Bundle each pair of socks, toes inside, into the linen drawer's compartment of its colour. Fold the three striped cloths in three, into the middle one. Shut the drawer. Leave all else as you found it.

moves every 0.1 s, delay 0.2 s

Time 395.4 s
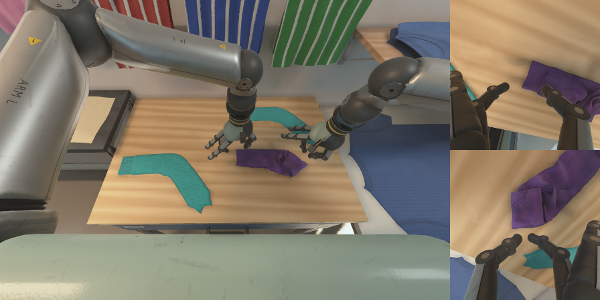C558 R574626332493599508433490574010t500485645i523600632m500514647r477602630e632535281 L509628337500600500595500530053t500537645i523399631m500466647r477401632e442531323 E500557

R515495510495502496500t500496500m500504500 L502501499500484500500m500499500
R515497510497502496500t500498500m500502500 L501502499500483500500t500499500m500501500r500496496
R515499510t500495500i500504496m500505500 L501502499500484500500m500501500r500498498
R515499510500501499500t500498500m500502500e498497502 L502502499500484500500
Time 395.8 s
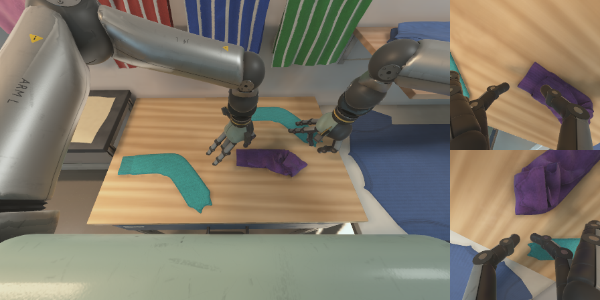C558 R581624336498600501435498576018t500481645i523600632m500517647r477602629e629533285 L510629337500600500585500552054t500537645i523398629m500465646r477399631e444530323 E500557

R516499510t500495500m500504500 L503502499500484500500t500495499i500501501m500507499r500501501
R515498511t500498500m500501500 L502502499501484500500t500499500i500499500m500501500r500499500
R515499511500501500500t500495500m500505500 L501503499501484500500t500496499i500501501m500506499r500501501e505497499
R515499511t500498500m500502500 L501503498500484500500t500500501i500500499m500499501r500500499
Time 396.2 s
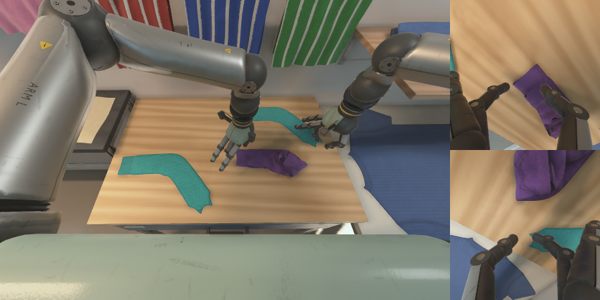C558 R588624341500600500436500577026t500478645i523600631m500521647r477602629e629532284 L511630337500600500570500572048t500534645i523398629m500468646r477398630e444533324 E500557

R515499511t500495500m500505500 L502502499500484500500e504501500
R515499512t500498500m500501500 L501503499500484500500t500500501i500497497r500497497
R515499512t500495500m500504500 L501504499500484500500i500498498
R515499512500501499500t500498500m500501500 L502504499500484499500t500499500m500501500r500498498
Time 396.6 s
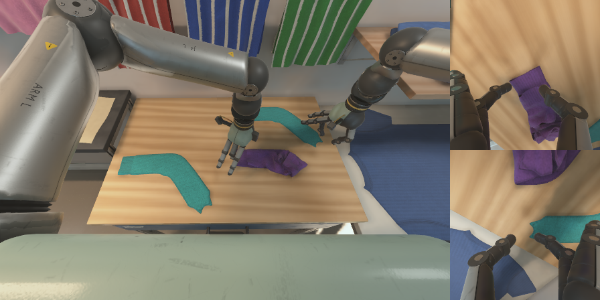C558 R595624347499600500437500577033t500474645i523600631m500525647r477602629e629533285 L512632337500600500550500587048t500534645i523401632m500469647r477401632e446532323 E500557

R515499513t500495500m500505500 L502504499500484499500r500497498
R514498513t500499500m500502500 L502504498500484500500e506504500
R514499512501501500500t500496500m500505500 L502507498500484500500i500498498r500496496e508499499
R514499512t500499500m500501500 L502508499500485500500r500498498e509500499
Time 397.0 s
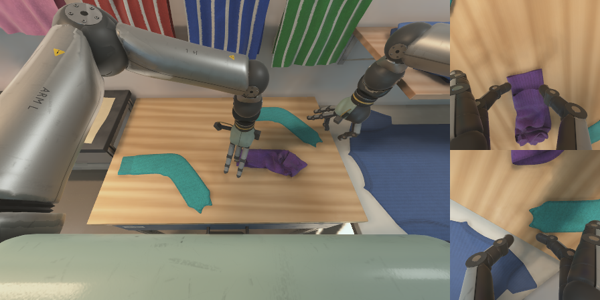C558 R602624353500600500437500578040t500470645i523600631m500528647r477602629e627533287 L513634336500600500527500596047t500533645i523402633m500469647r477400632e447535324 E500557

R512499510t500495500m500504500 L501508499499488500500
R508498508t500498500m500501500 L501507499499490500500i500497498
R509499507t500495500m500505500 L501506499499493500500
R509500505500501500500t500496500 L503504500500496500500i500496497
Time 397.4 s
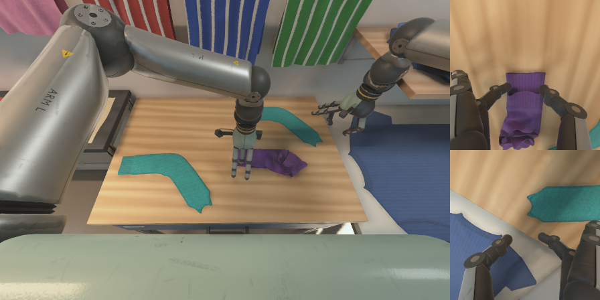C558 R607624357500600500437500578044t500468645i523600631m500530647r477602629e627533290 L515637337500600499509501600047t500533645i523403634m500469647r477397629e449535324 E500557

Li500496496
L503501501500500501500
R508502502 Li500497497
L504500500i500498498
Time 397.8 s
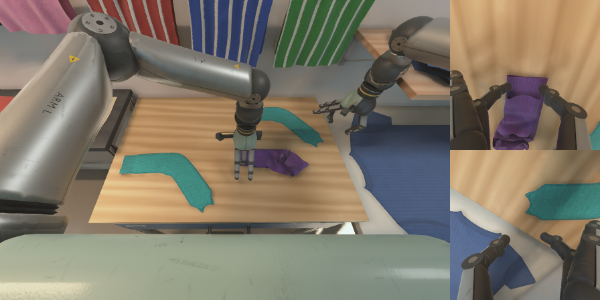C557 R609623360500600500437500578053t500464645i523600631m500535647r477602629e627533292 L516639337501600499501501600047t500533645i523400632m500469647r477397629e452538325 E500557

R507502501
R502502498
R496503494
R489503489 Li500497498
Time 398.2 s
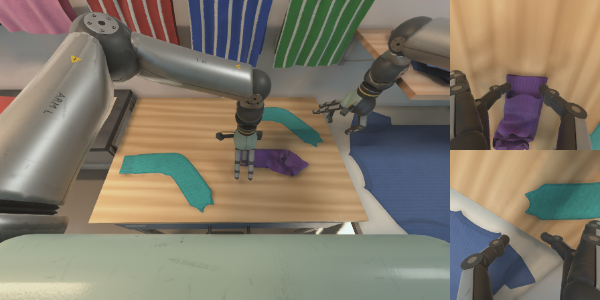C557 R609623360500600500437500578054t500464645i523600631m500535647r477602629e627533292 L516639337500600499502501600047t500533645i523402633m500469647r477397629e452538325 E500557

R482500487e501498498
R478497487e500497499 Li500496496
R478498487e500499500
R479500488
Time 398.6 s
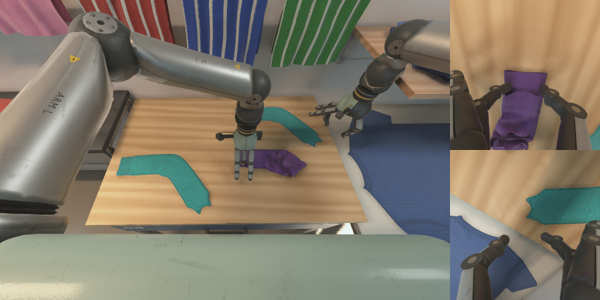C558 R601625355500600500438500579054t500463645i523600631m500535647r477602629e626532288 L515639336500600498502502600047t500533645i523400631m500469647r477397629e448537324 E500557

R482501490
R486501491 L500500499
R489500493
hold
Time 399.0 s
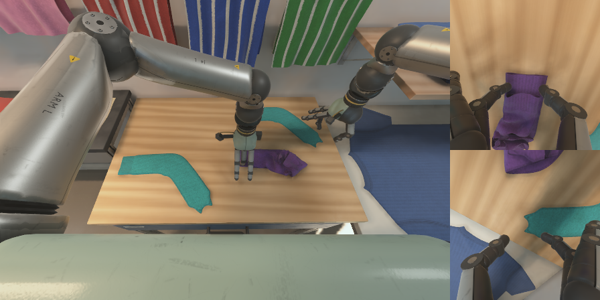C558 R594625351500600500438500579054t500464645i523600631m500535647r477602629e627533288 L515639336500600498502502600047t500533645i523398629m500469647r477397629e449537324 E500557

R497498498
hold
hold
R500499494
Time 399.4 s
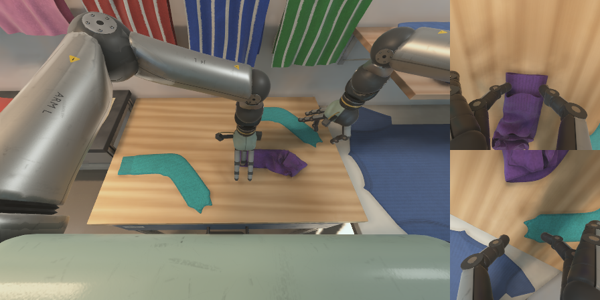C558 R592625349500600500438500579054t500463645i523600631m500535647r477602629e627533288 L515639336500600498502502600047t500533645i523398629m500469647r477397629e449537324 E500557

R500499488
R501498480 L499500499
R502497473
R504497470
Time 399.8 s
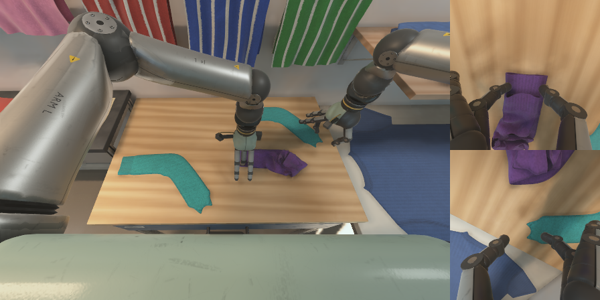C558 R592625346500600500438500579054t500464645i523600631m500535647r477602629e628533287 L515639336500600498502502600047t500533645i523398629m500469647r477397629e449537324 E500557

R506497469
R506497471 L498500500
R508497472e511504477
R509498473500499500500 L498500500
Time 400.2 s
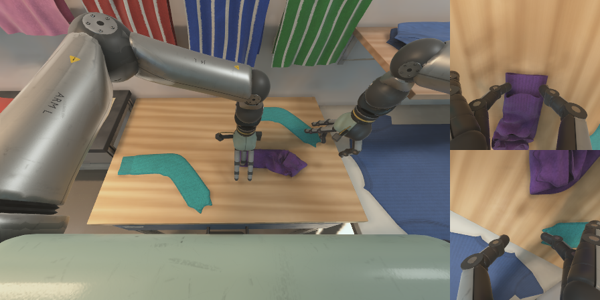C558 R595624332500600500438500579054t500463645i523600631m500535647r477602629e636536274 L515640336500600498502502600047t500533645i523398629m500469647r477397629e449538324 E500557

R510497475500498500500
R514497475499497500500e510504474 L499500499
R516497476499497500500e507498475
R516497479500497500500e505496476 L498500499
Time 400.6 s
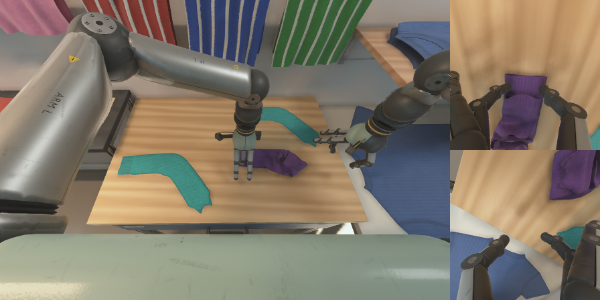C558 R600623321500600500436499577054t500463645i523600631m500535647r477602629e640539262 L514640337500600498502502600047t500533645i523398629m500469647r477397629e449538324 E500557

R513498484e504496480 L498500500
R507498492e501498492
R502499497499499499500
hold
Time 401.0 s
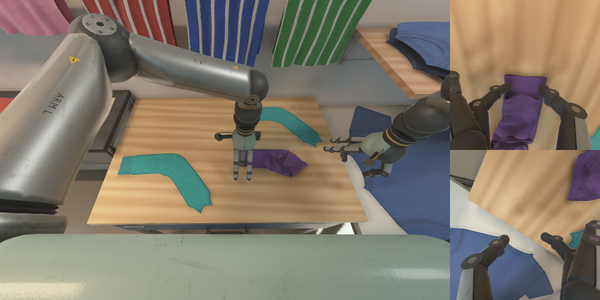C558 R606623315499600501434499575054t500463645i523600631m500535647r477602629e642539254 L514640337500600498502502600047t500533645i523398629m500469647r477397629e449538325 E500557

hold
R499498499
hold
hold
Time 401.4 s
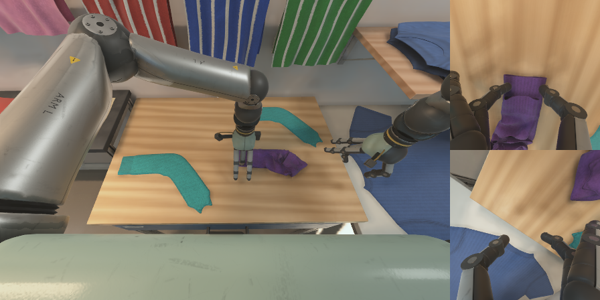C558 R606623315500600500433500575054t500463645i523600631m500535647r477602629e642538254 L514640337500600498502502600047t500533645i523398629m500469647r477397629e449538324 E500557

L499500499
L499502499
L499503499
L499503499
L499502499
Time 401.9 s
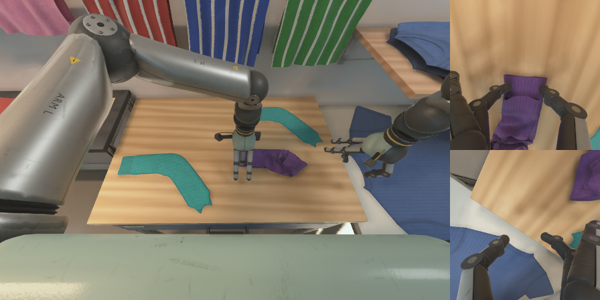C558 R606623315500600500433500575054t500463645i523600631m500535647r477602629e642538254 L514641337500600498502502600047t500533645i523398629m500469647r477397629e449539324 E500557

L499502499
L499503499
L499504499
hold
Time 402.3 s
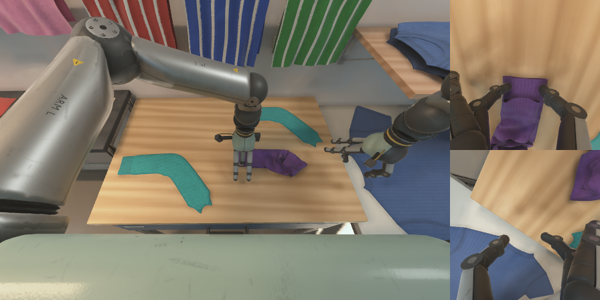C558 R606623315500600500433500575054t500463645i523600631m500535647r477602629e642538254 L514642337500600499502501600046t500533645i523398629m500469647r477397629e449539324 E500557

hold
hold
Lt500494499i500501502m500510498r500502502
Lt500487497i500504504m500521495r500506505
Lt500480495i500506505m500528491
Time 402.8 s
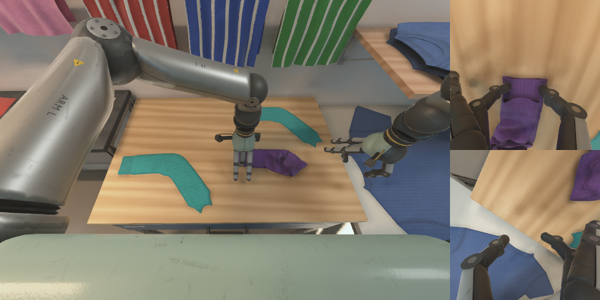C558 R606623315500600500433500575054t500463645i523600631m500535647r477602629e642538255 L514642337500600499502501600046t500532645i523398629m500469647r477397629e449539325 E500557

Lt500478493i500508506m500527489r500506505
Lt500485496i500508506m500514495r500506505
Lt500494500i500505504m500501502r500506505
Lt500498501i500499500m500498503r500506504
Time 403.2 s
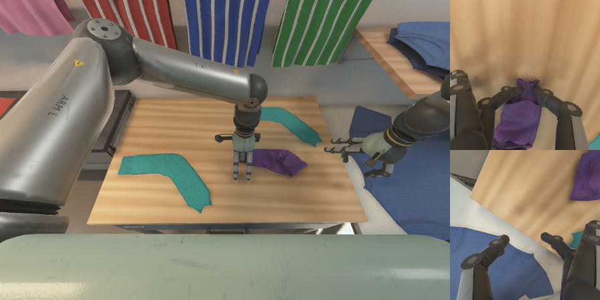C558 R606623315500600500433500575054t500463645i523600631m500535647r477602629e642538254 L514643337500600499502501600002t500515640i523407637m500495639r477403634e449540324 E500557

Lt500500502i500496497m500496503r500502501
Lt500506503i500492494m500490504r500495496
Lt500511503m500485504r500490492
Lt500512503i500488490m500485504r500489491
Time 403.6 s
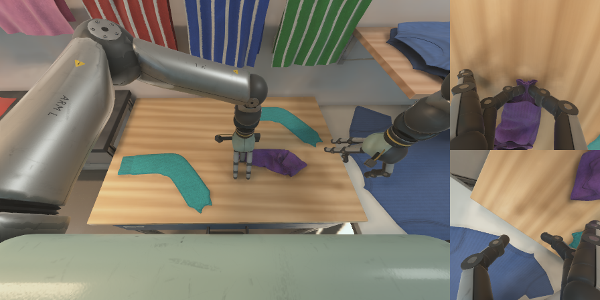C558 R606623315500600500433500575054t500463645i523600631m500535647r477602629e642538254 L514643337500600499502501600005t500514642i523410639m500491642r477409638e449540325 E500557

Lt500513503m500487503r500493494
Lt500512503m500489503
Lt500511503m500491502
Lt500506502i500497497m500495501
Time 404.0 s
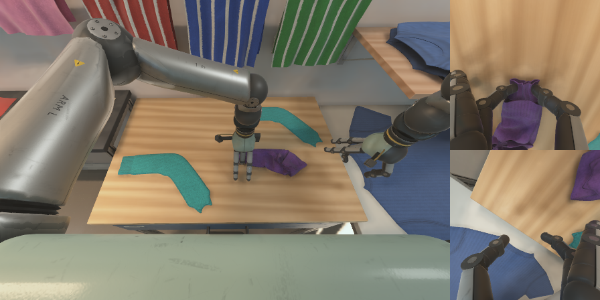C558 R606623315500600500433500575054t500463645i523600631m500535647r477602629e642538255 L514642337500600499502501600025t500522643i523401632m500479646r477398630e449539325 E500557

Lt500498500i500498498m500506499
Lt500488497i500501500m500520494r500504504
Lt500480493i500503502m500532487r500506505
Lt500479492i500505504m500529486
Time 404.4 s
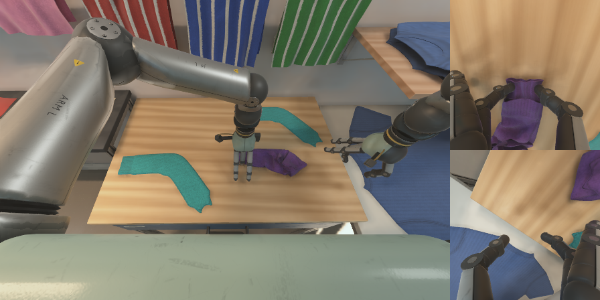C558 R606623315500600500433500575054t500463645i523600631m500535647r477602629e642538255 L514642337500600499502501600029t500524644i523401632m500478646r477398629e449539325 E500557

Lt500487496i500505504m500513495r500506505
Lt500493499i500501501m500506500r500506504
Lt500495500i500499499m500502501r500503502
Lt500502502i500496497m500495503r500497497
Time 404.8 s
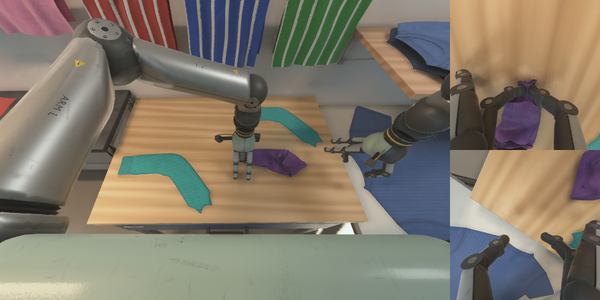C558 R606623315500600500433500575054t500463645i523600631m500535647r477602629e642538254 L514643337500600499502501600001t500513641i523408638m500495641r477404635e449540324 E500557

Lt500507502i500490491m500488504r500490492
Lt500508502i500489491m500487504
Lt500509503m500487504r500494495
Lt500507503m500492503
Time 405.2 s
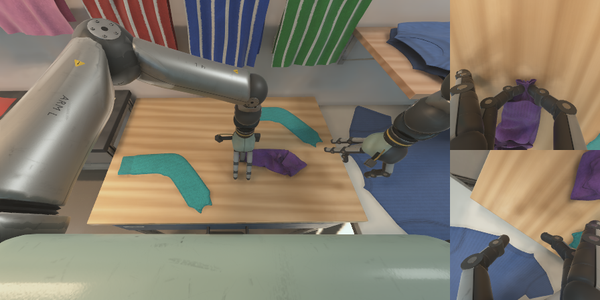C558 R606623315500600500433500575054t500463645i523600631m500535647r477602629e642538254 L514642337500600499502501600009t500514643i523405636m500488644r477401632e449540325 E500557

Lt500503502m500499501
Lt500497500i500500499m500508498r500503503
Lt500492497i500504503m500515494r500506505
Lt500490496i500506505m500518493
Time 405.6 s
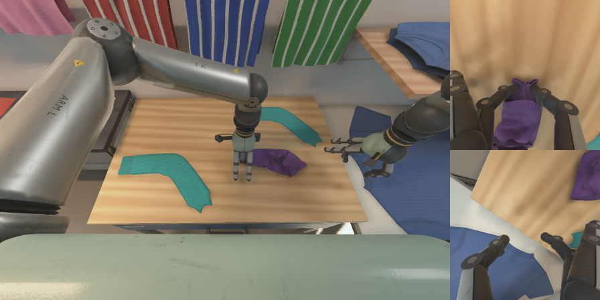C558 R606623315500600500433500575054t500463645i523600631m500535647r477602629e642538255 L514642337500600499502501600016t500517644i523399631m500484646r477398629e449539325 E500557

Lt500485494i500505504m500521490r500506505
Lt500486495i500503502m500519491r500506505
Lt500479490i500503502m500527483r500507505
Lt500478489i500503502m500530481r500507505
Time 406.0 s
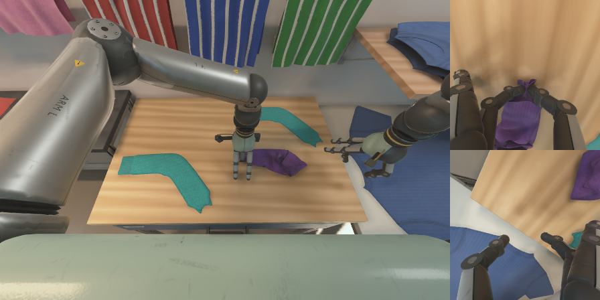C558 R606623315500600500433500575054t500463645i523600631m500535647r477602629e642538254 L514643337500600499502501600001t500513642i523407637m500494643r477404635e449540324 E500557

Lt500476487i500504503m500532478
Lm500533477r500505503
Lt500476486
Li500500499
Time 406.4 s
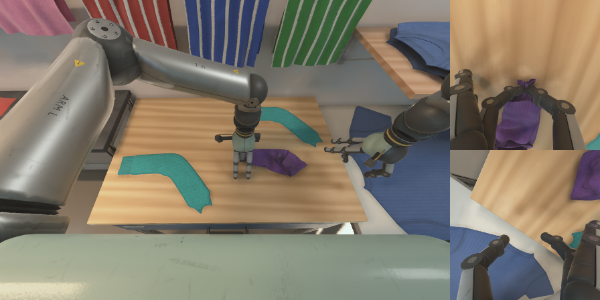C558 R606623315500600500433500575054t500463645i523600631m500535647r477602629e642538254 L514643337500600499502501600000t500512642i523411640m500494643r477411640e449540324 E500557

Lr500503502
Li500499499r500503501
hold
hold
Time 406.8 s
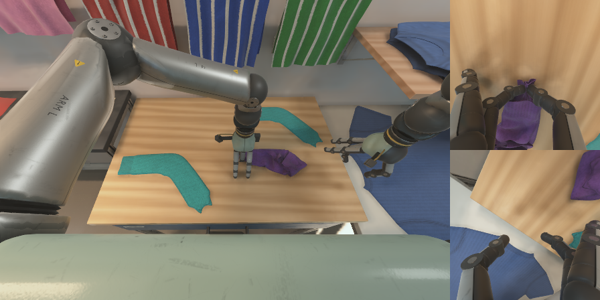C558 R606623315500600500433500575054t500463645i523600631m500535647r477602629e642538254 L514643337500600499502501600000t500512642i523415642m500494643r477415642e449540324 E500557

Lr500503501
Lr500505502
hold
hold
L499499498
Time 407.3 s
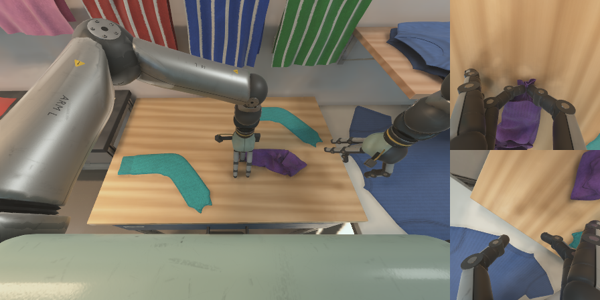C558 R606623315500600500433500575054t500463645i523600631m500535647r477602629e642538254 L514643337500600499502501600000t500512642i523416643m500494643r477422645e449540324 E500557

L499497498
L500493499
L501488499
L501486499
L502486499
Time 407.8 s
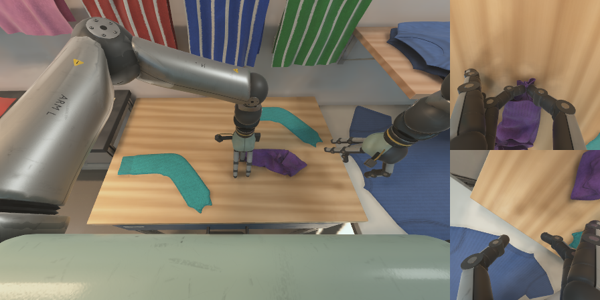C558 R606623315500600500433500575054t500463645i523600631m500535647r477602629e642538254 L514641337500600498502502600000t500512642i523416643m500494643r477422645e449538324 E500557

L503487499
L503487499
L503488499
L504488498
